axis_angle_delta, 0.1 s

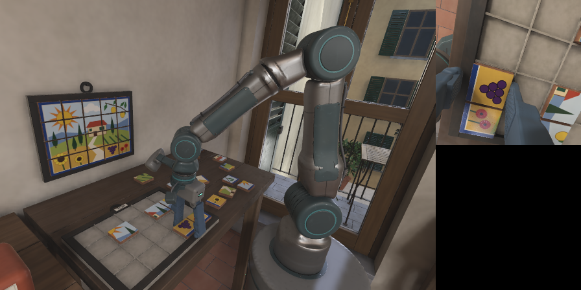R 352 189 888, 5 -1 -100, 100 -5 5, 65. Base. Camera 27 610 1332, 44 -83 -35, -86 -50 10

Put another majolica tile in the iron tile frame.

position: 0.0 0.0 0.0; rotation: -0.15 -0.03 0.99 0.1; gripper: 7.0
base: 0.0 0.0 0.0
